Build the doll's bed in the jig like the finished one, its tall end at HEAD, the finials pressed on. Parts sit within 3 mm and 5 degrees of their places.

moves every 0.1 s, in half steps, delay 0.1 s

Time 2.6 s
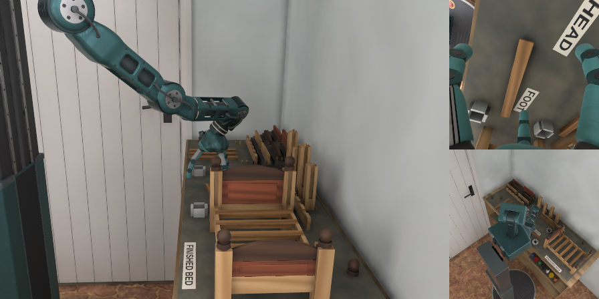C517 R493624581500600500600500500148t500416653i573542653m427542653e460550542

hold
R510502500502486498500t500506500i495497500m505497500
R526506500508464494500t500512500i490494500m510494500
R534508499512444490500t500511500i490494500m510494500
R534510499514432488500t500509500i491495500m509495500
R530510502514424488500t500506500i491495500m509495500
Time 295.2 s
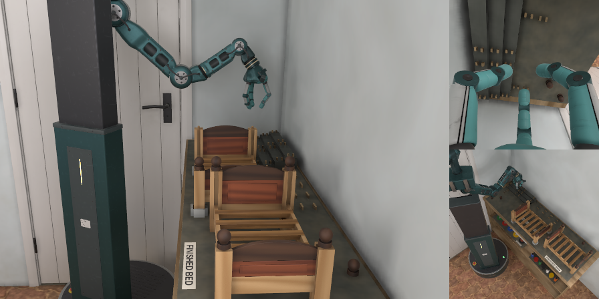C517 R531581677501600500404501527040t500472652i525514653m475514652e456553674

R441540555500508500500
R427550567500510500500
R421560573500512502500
R421564573500512502500
R423570569500510500500
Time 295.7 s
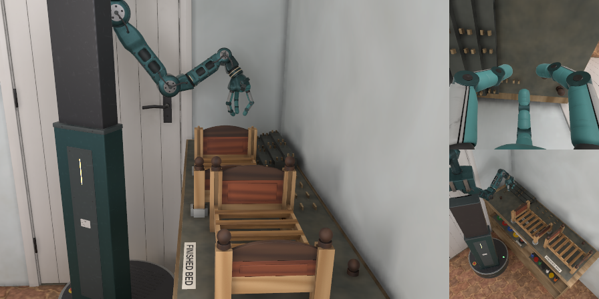C517 R514594694500600500406500535040t500472652i525514653m475514652e442564680

R427576565500510500500
R435586559500508502500
R447590551500508502500
R465582535
R482564518502502500500
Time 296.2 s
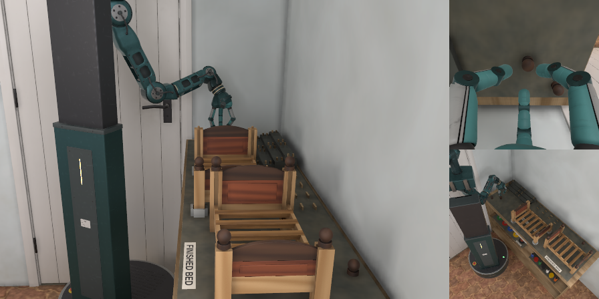C517 R496617710500600499410500543040t500472652i525514653m475514652e426571684

R492536506
R498512500
hold
hold
hold
hold
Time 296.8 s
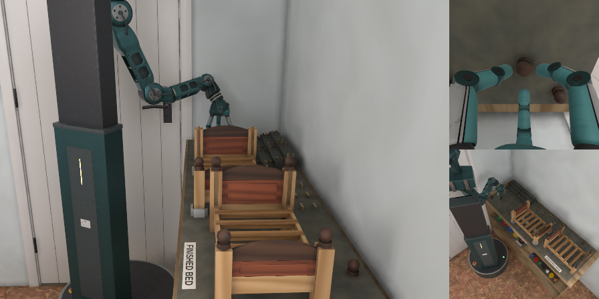C517 R495623711500600500410500543040t500472652i525514653m475514652e423572684

R500516500
R500534500t500502500i497498500m502499500
R500540500t500504500i495497500m504498500
R500536500m504498500
R500530502t500504501i495497500m504498500
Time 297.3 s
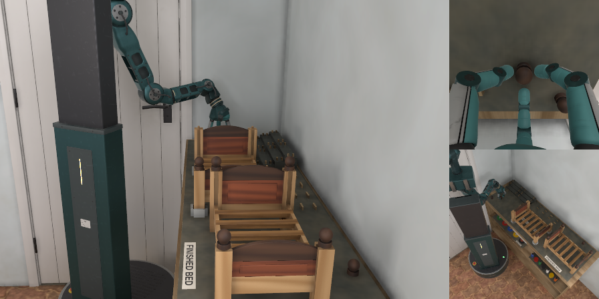C517 R495629711500600500410500543036t500474652i523513653m477513652e423572684

R500522500t500504501i495497500m504498500
R500510500t500505500i495497500m504498500
Rt500506500i495497500m504498500
R500500500t500506500i495497500m504497500
Rt500501500i499499500m505497500
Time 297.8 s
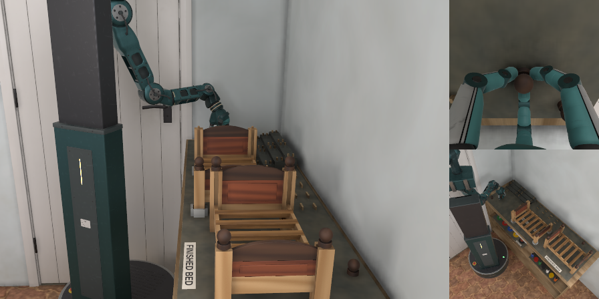C517 R495634711500600500410500543022t500481653i516509653m482510653e423572684

Rt500508496i489494494m510494495
Rt500516491i479488486m519489488
Rt500517491i479488486m519489487
Rt500515492i481489488m518490489
R500496500
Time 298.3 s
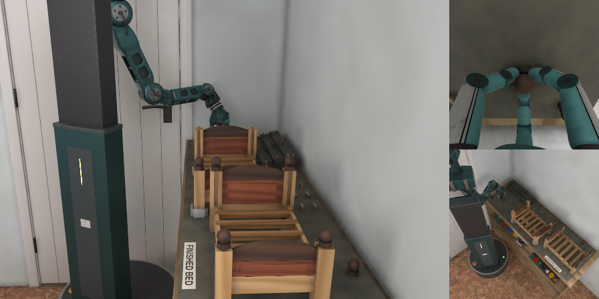C517 R495634711500600500410500543017t500483652i514508652m485509652e423572684

R500480500m517490490
R500460496500502500500
R496436482500504500500
R491420464500506500500
R489416442500510500500t500516492i480488487m518489489
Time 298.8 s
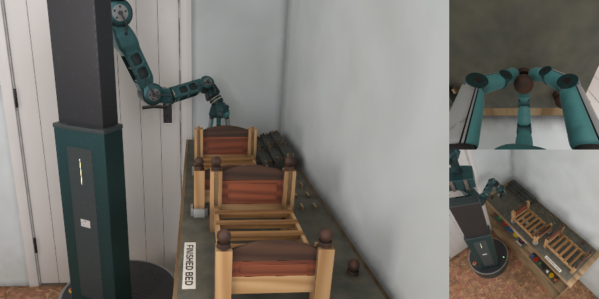C517 R495626710500600500410500544017t500483652i514508652m485509652e422573683

R485418424500514500500t500518491i478487485m521488487
R483426412500514502500t500520489i475485483m523487484
R483434406498516502500t500521489i474485482m524486484
R480442402498516502500
R480448398498516500500m524486484
